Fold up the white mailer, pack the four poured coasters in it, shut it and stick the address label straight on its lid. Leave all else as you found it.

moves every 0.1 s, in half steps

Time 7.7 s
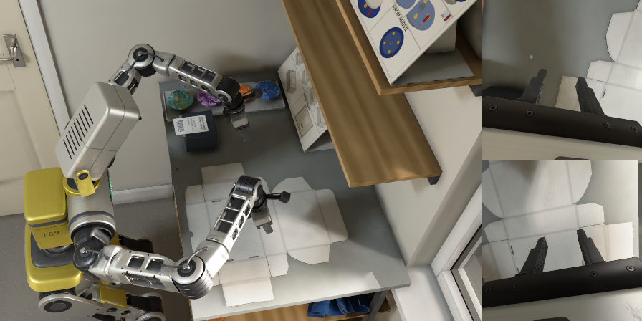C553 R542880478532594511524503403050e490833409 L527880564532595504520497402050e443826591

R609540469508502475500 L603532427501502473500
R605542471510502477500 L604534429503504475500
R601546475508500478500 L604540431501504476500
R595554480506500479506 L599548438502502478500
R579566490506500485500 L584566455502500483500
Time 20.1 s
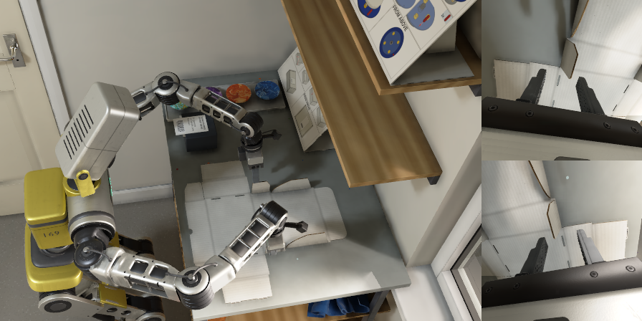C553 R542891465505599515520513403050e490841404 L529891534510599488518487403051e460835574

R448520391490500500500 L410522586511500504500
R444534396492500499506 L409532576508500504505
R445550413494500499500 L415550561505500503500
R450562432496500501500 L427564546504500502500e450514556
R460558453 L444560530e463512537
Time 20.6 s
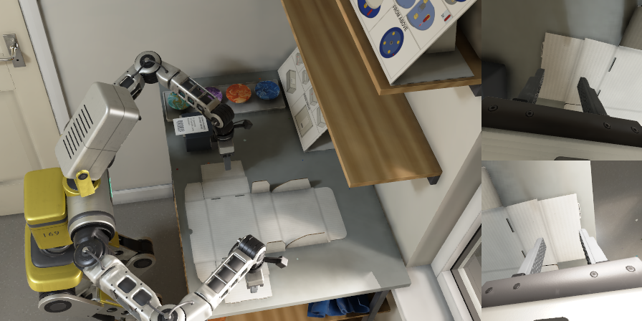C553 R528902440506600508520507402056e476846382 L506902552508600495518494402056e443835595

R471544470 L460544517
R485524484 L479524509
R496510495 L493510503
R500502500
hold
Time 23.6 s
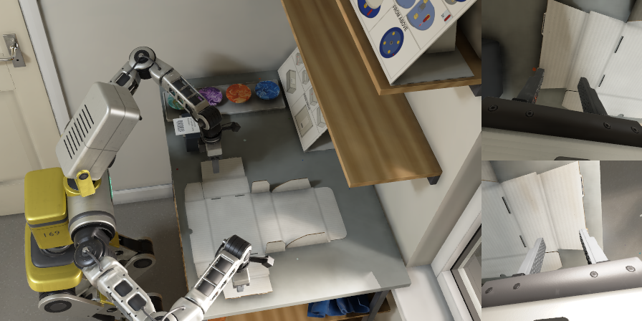C553 R517900443505599510520509402057e473846379 L496900546508599492519491402057e439834597

R399510530 L416510434e492482499
R408522533 L427522435
R439534529497500500500 L456534448503500500500
R470538524494500499500 L482538465506500501500
R491528515 L497528484
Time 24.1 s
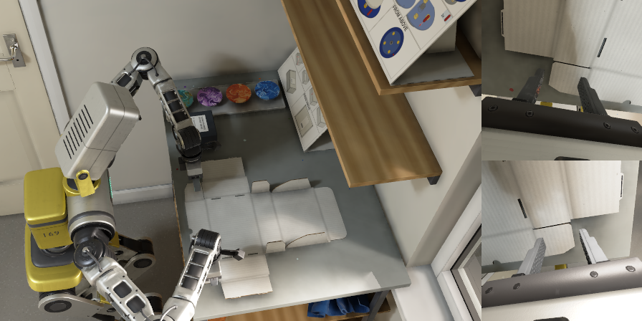C553 R500907450506600508520506402057e472847377 L483907533508600495519494402057e442831594

L499512496501500502500
hold
hold
R500514503 L500514497
R498526504 L499526493
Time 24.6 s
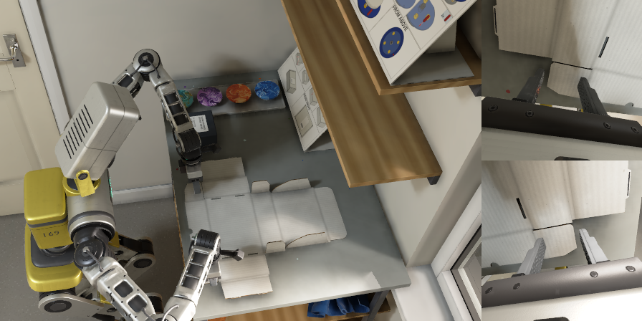C553 R499910451506600508520507402057e473848378 L483910532508600495519494402057e443832594

R497528505 L501528492
R498522507 L501520494
R499512511 L501512489
R498504517 L503504482
R497492518501500502500 L503492482
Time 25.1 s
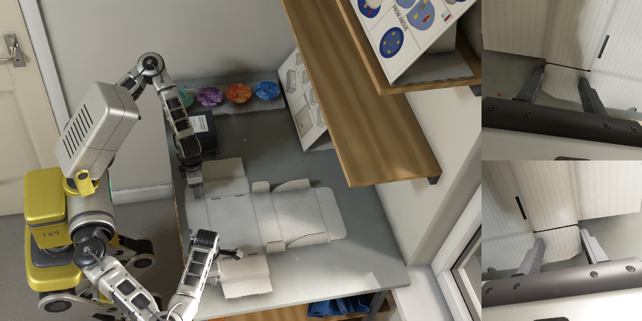C553 R499912453506600506520505402059e475849380 L484912530507600497519496402059e447834591

R498476514 L504476486
R497458518e503478507 L505458481
R495460519 L504460479
R500502500504498499507 L500502500
R502546480 L496544521e489518519
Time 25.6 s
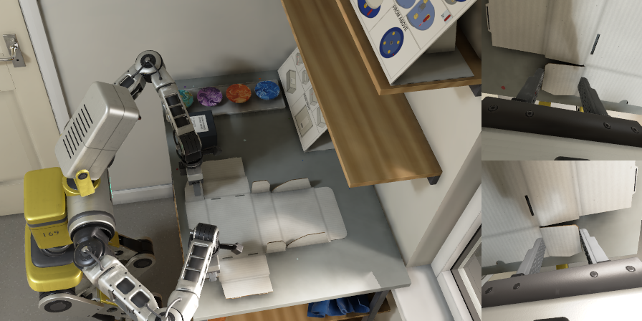C553 R499908453506600506520505402057e476846381 L484909530508600497519495402057e446831591

R501544492504500502500 L499544508
R497514513 L501518489
R496476524 L503502485
R495450529503500500500 L501502492
R491436549515498503500 L501502494
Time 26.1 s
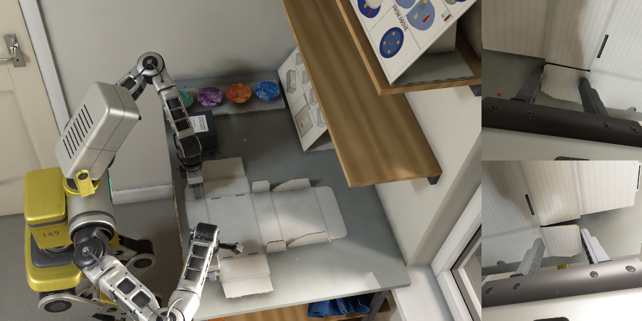C553 R499905455506600507519506402060e476846382 L484912530508600497519495402059e447833591

R486440565528496506500 L500502497
R483458578536496507500
R485474577535498505485e506498508
R486496568533498506500e505508503
R490520557532498508492e503522497
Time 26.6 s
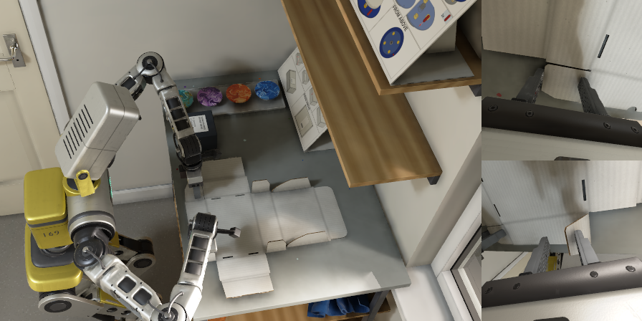C553 R495898474500594535521534408034e478845384 L484912530508600496519495402058e446833591

R494542541524498504500e504526499
R496552527511498501500
R495548517 L502502493
R498538510501500502500 L503496487
R499520506 L503474482
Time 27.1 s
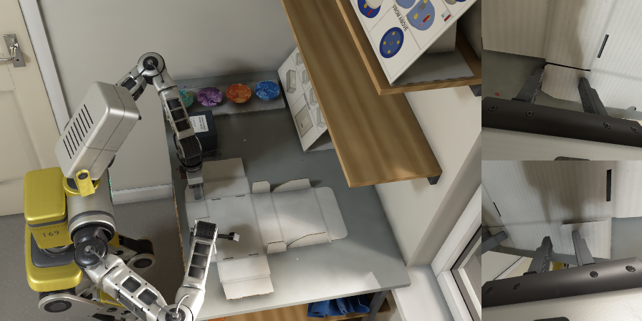C553 R494908479498591542521542412034e480850386 L484912529508600497519495402059e447833591

R500512503 L506450475496500498500
L509436457485502497500
L513438436472504494500
L516454421465504492500
L514476419464502493484e509512495
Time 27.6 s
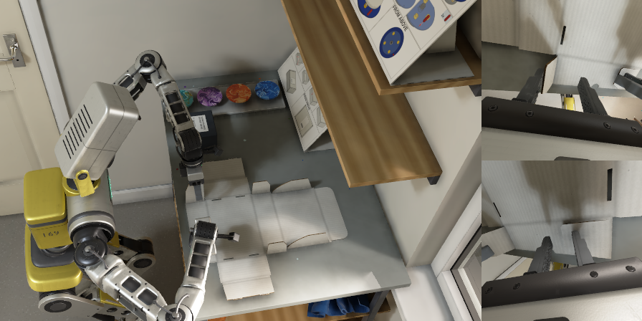C553 R494908479498591542521541411034e481850386 L486898516511597479517477404055e446830590

L513498430465502495500e510522500
L512520444468502495492e511536507
L509542460476502496500e514536502
L506554472e519532492
L505550483496500498500e517526492
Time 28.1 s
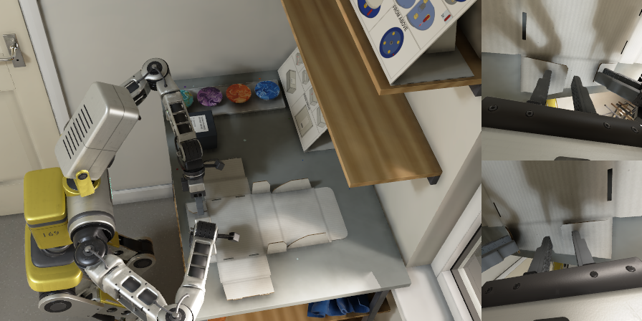C553 R494908479498591542521541411034e481850386 L488906504514591460515459410034e450838589

L504538492e512518493
L502520496
L502512499
hold
hold
R504482492493502501516 L503482503508498504517
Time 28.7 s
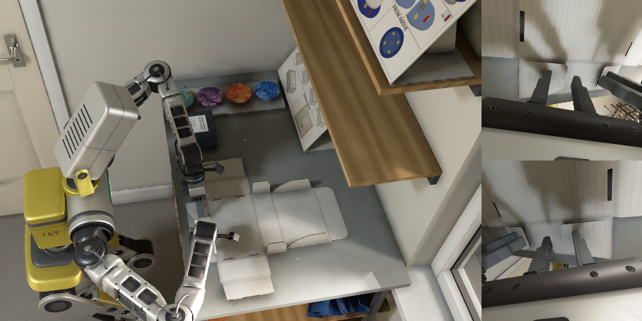C553 R494908479498591542521541411034e481850386 L489909503515591460515458410034e452839588

R508454478488506502540 L504454505518492509540
R508436452500516513529 L505434506517476515540
R506432434516528526500 L505434506512458518538
R504440422526536536500 L505442506506448523500
R504450422533540540500 L507452505503442526500e497462477
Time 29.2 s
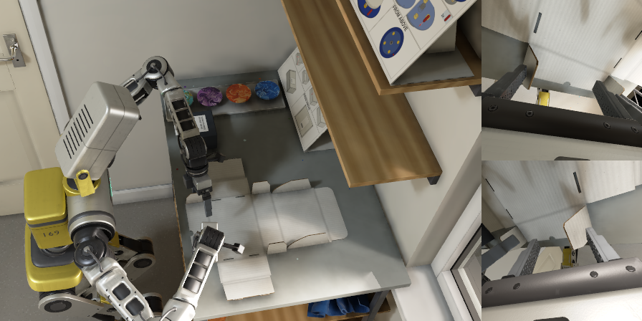C553 R495894466491587548497548412077e469850375 L490894505509596474544473414110e452829582

R503466436534540545500 L507470497503440526500e503468472
R500484456529540549500 L506486485502440524500e511478466
R499506483523538554500 L504504476503440523500e519488459
R497522500520534556500 L505516471504440525500e521490452
R498530507519532559500 L505522465504440525500
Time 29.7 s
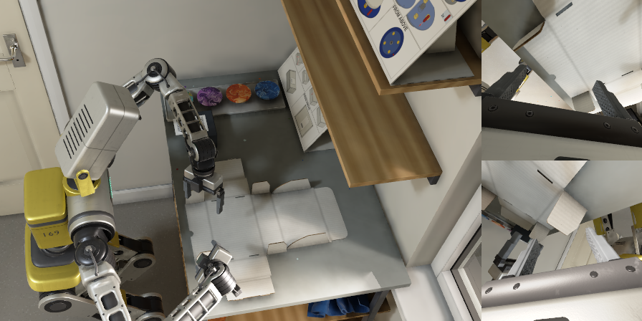C553 R495891457478565573444553436077e456855366 L491892500500598479587490452110e455823572

R498530507519534559500 L507524464505440522500
R499528508518534557500 L505524465505440522500
R499528508518534557500 L505522465503440523500
R501528507518532555500 L505526465503442523500
R501526504516530551500 L503534469504448520500
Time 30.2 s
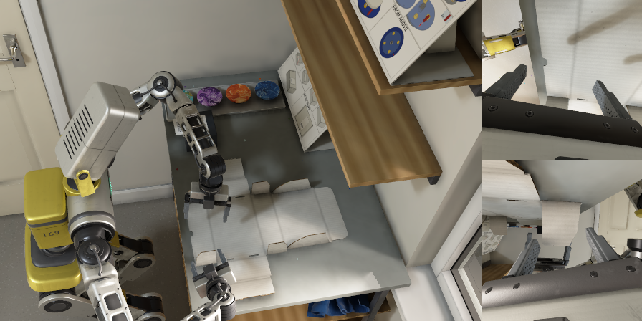C553 R495899459475538589408520466077e455859366 L493898491489597480599512505110e461825560

R503520503513524541500 L502542480502468512500
R503514503509518531500 L501546492501486504500
R501508502505510516500 L499532498
L500512500
hold
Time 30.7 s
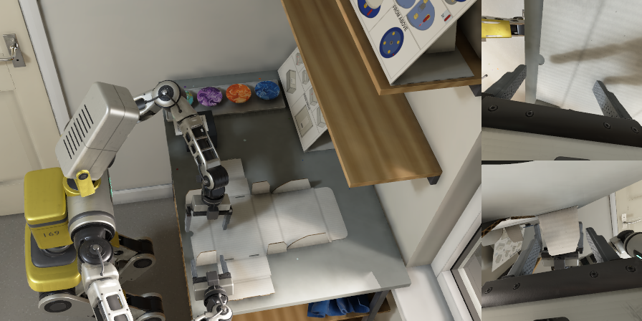C553 R496902459480526595402499480077e454860365 L493906488487597480596517520110e464829557

hold
R495504519 L500516497e502500493
R492506538500498500500 L501530494500498500500
R493506529500498500500 L498534494
R499502511 L496530498
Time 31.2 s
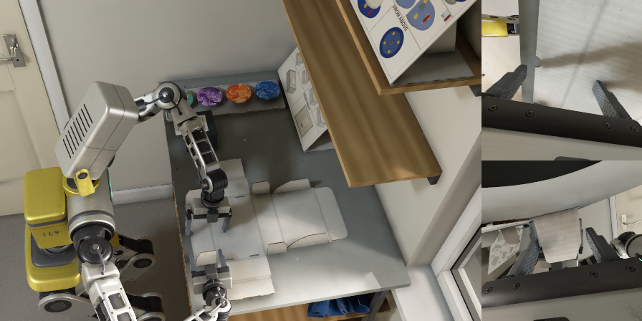C553 R494903464480526594402500479077e457861367 L493910488489597479596516521109e465829555

R515496503 L493534498
R531488506503500500500 L493536498
R538478505510500502500e526496513
R541470506514500504500
R549470507515502503500
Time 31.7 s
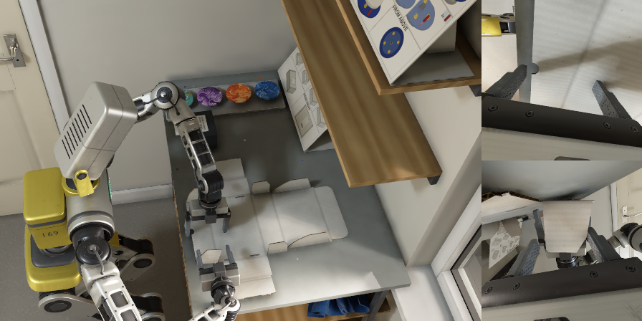C553 R501897466478519596403499478078e462860369 L494910488493598481597511522109e464828555

R502506499498500501500 L503502500500500503500
R483520495 L500502500500500503500
hold
hold
hold
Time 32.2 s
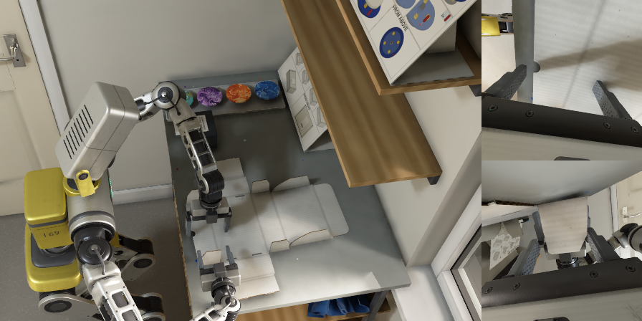C553 R500899466478521595403499478077e462860369 L494910488494598481597511523110e464828555

hold
R492510496497496497500 L499506496498498510500
R485520491493494495500 L498510494494496515500
R489516493495496497500 L498516494496498514500
L495522497
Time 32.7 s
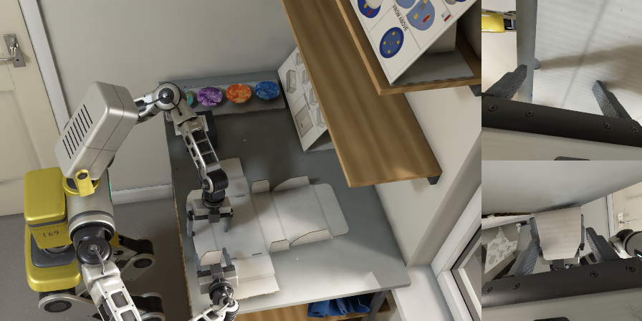C553 R497901465476524594403501475077e461860369 L495910487490597479596516525109e465829555

hold
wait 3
L495522497
R503502500
hold
hold
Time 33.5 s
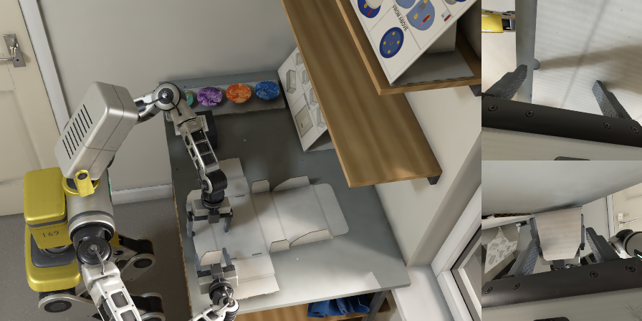C553 R498901465476524594403501475077e461860369 L495910487491598480596514525109e464829555

R511500501 L495524497
R521498504498500501500 L493526498
R524490504501500502500
R522482505507500502500 L493526498496502511500
R527478504510500502500
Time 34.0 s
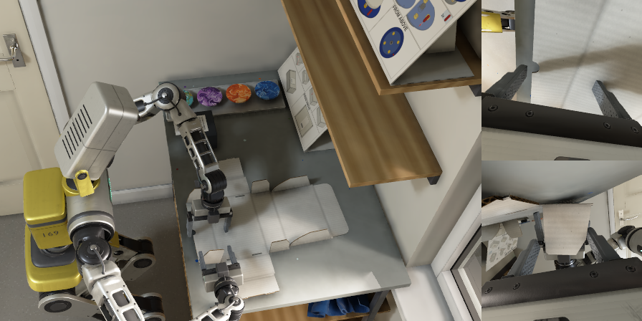C553 R502898465475521594403500475078e463861370 L495910487492598480596514526109e464829555

R531480506510500502500
R538480508513502503500
R546480509515502503500
R549486509515502503500
R552494510513502503500e531506526
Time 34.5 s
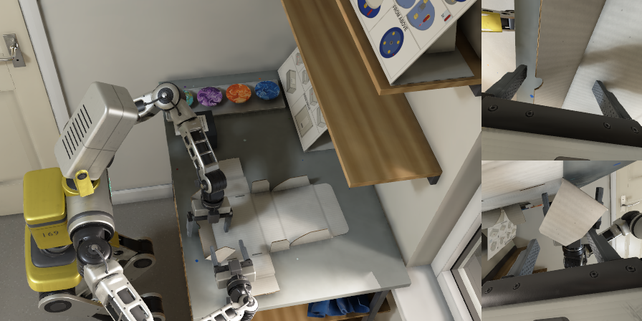C553 R511893468474509596403500474078e469862375 L495910487492598479596514526109e464829555

R552504510e534506529
R553512511503502500500e532506530
R546518509
R538522508
R532524508
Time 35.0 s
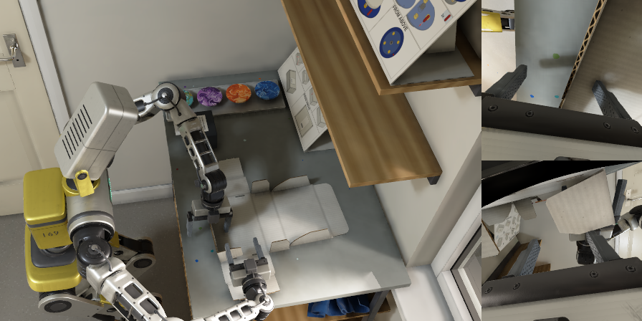C553 R521894470474506596403500474077e477864382 L495910487492598479596513526109e464829555

R525526506 L493522498
R514528502 L496510498
R504528499 L503498500
R499528498 L525490506
L550486511
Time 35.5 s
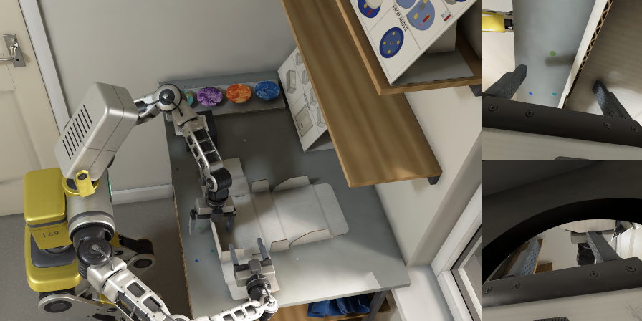C553 R524895471475504597403499475077e480866385 L498908488488597479595517525110e465831555

L572492516
L579500518
L554510513
L522520505
L503528500
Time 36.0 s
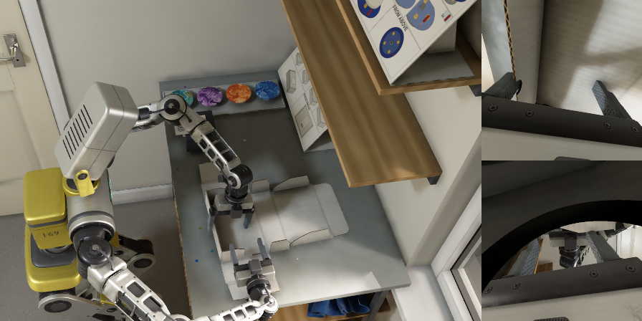C553 R524895471475504597403498475076e480866385 L511909491487597478595519524109e468838552

L499536498
L497536500
hold
hold
L497532500
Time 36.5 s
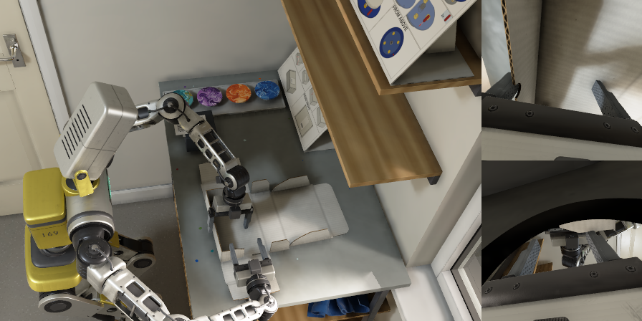C553 R524895471475504597403499475076e480866385 L511910491491597479596514525108e468837552

R499522498
R502502496
R510484490493500495500
R538488474491500495500
R569510468485500494500
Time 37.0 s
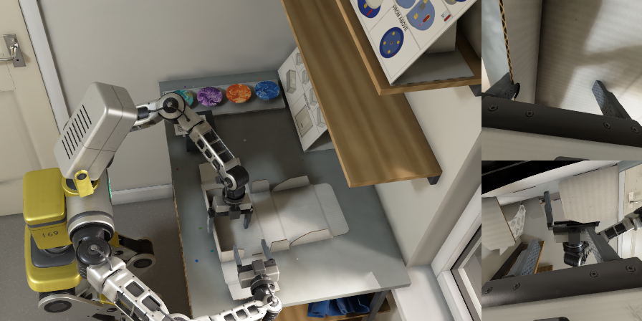C553 R528893467475510596403500475077e480864385 L511910491491597479596514525108e468837552

R587530487483500495500
R593536510483500495500
R580532523486500496500
R562526522490500498500
R552524520492500499500
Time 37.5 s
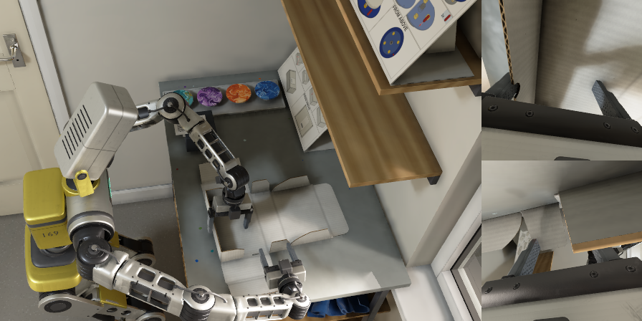C553 R548900470475523594403501474077e492868407 L511910491491597479596514525108e468837552

R539522525492502499500
R517516537
R502514537
R492508522
R487500503501500502500e491482463
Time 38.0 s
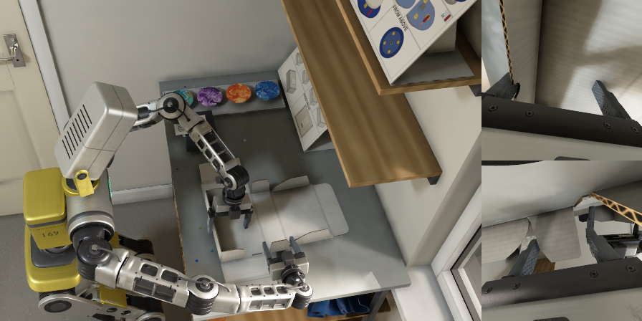C553 R549902477476526594403501475077e494869415 L511910491491597479596514525108e468837552

R485488494504500502500
R484478493507500502500
R475474492511498504500
R468474490514498504500
R463476489517498505500
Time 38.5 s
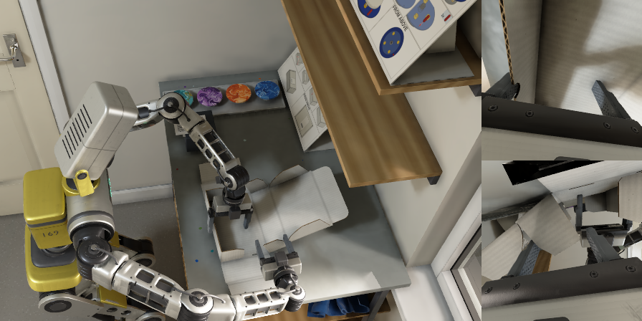C553 R543895475476517596403501475078e491865403 L511910491491597479596514525108e468837552

R459482487515498506500
R456490487515498506500
R456498487511498507500
R457506488505498509500
R458512490499498511500
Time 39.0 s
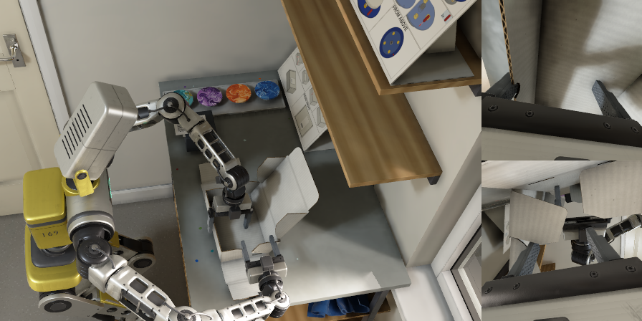C553 R531892471476507597403499476078e484866391 L511910491491597479596514525108e468837552

R464518490497498513500e481492474
R470520491498498510500
R475524492
R482528494498498501500
R492532496499500496500
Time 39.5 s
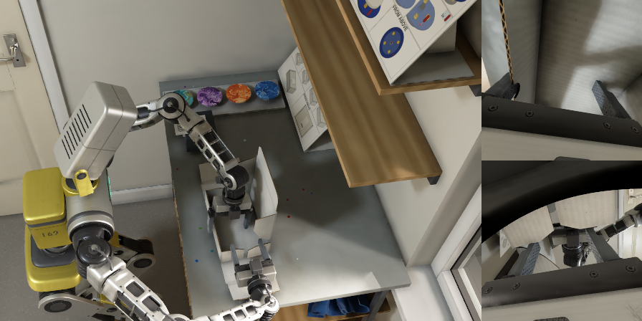C553 R524894470475506597403497475076e480865385 L511910491491597479596514525108e468837552

R500536497500500490500
R506538498
R503540497
hold
hold
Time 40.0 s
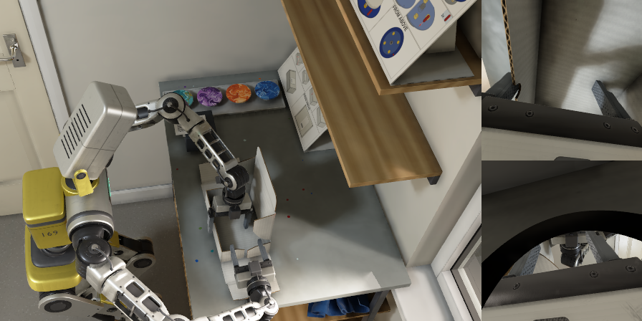C553 R524895470475503597403502475075e480866385 L511910491491597479596514525108e468837552

L495504497
L491474495
L484434493e487462503
L479408499500506503500
L469422519502526493500
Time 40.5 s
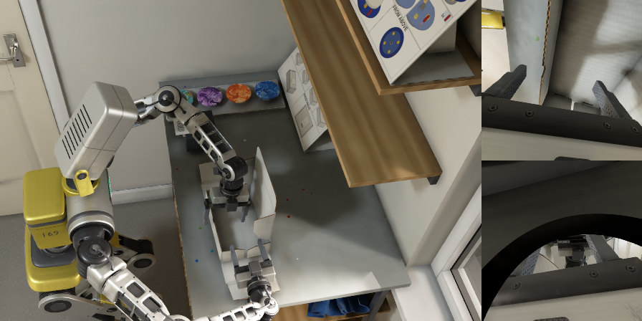C553 R524895470474503597403502474075e480866385 L506896491488597480596516521110e465830553

L466450540503548485500
L466474553505560481500
L471488557505564478500
L475494561505564478500
L479496566504564479460e463488566
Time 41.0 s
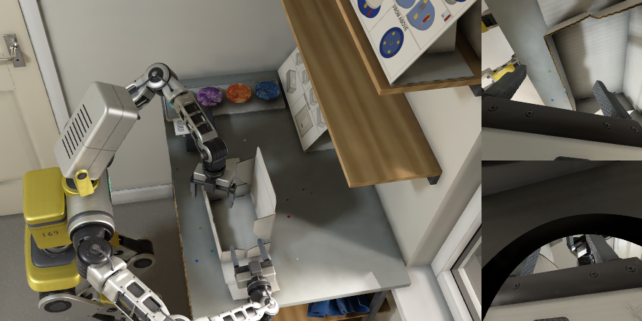C553 R524895470474503597403502474075e480866385 L497890506499599488594496467110e457823568

L486500578502564483460
L493504590500564484460
L499506601499566486480
L502508604497566487500
L504512607497566487500e443538579
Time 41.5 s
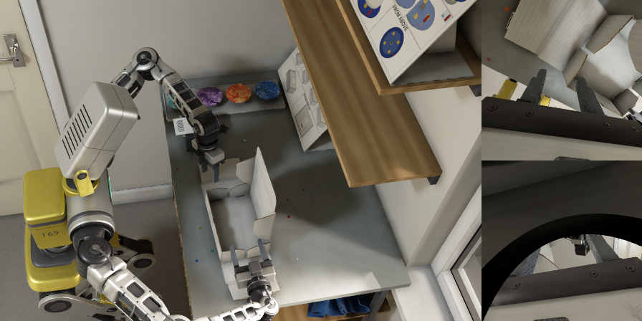C553 R524895470474503597403502474075e480867385 L495890531506599484557483420050e445828590

L506518606496564485500e440542572
L511542596494554487500e448550560
L518562583491540489500e461554544
L521566558491522492500
L518556535493508495500
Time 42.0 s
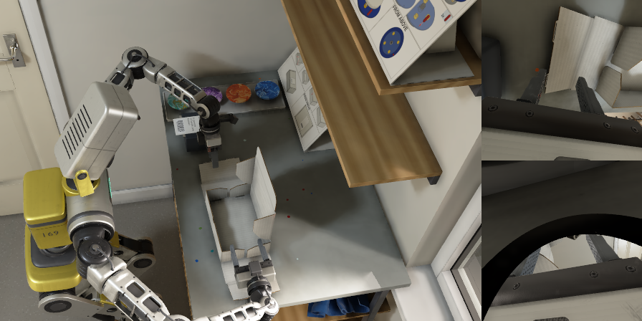C553 R524895470474503597403502474075e479867385 L498902552510596474523473407050e433840604

L511534514
hold
hold
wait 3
L506504498
hold
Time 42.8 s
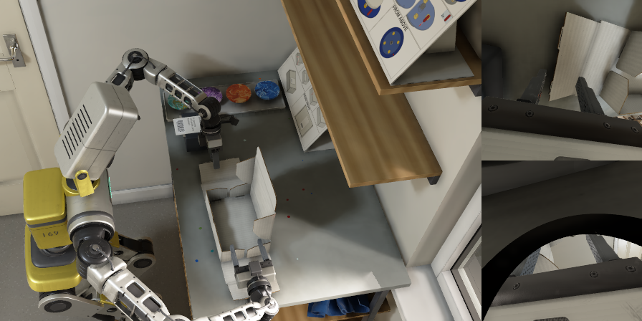C553 R524895470474503597403502474075e480867385 L499905553511596474523472407050e432842605

hold
hold
L508528494
L510548487
L511538476
